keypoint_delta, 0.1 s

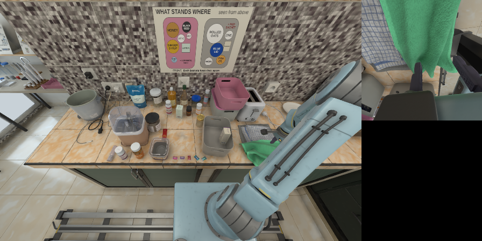R 515 586 351, 0 100 -1, 9 -1 -100, 58. Base. Head 0 49. Camera 1557, 0 75 66, 100 0 0

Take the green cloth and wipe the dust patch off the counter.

R507516474506500501493501500
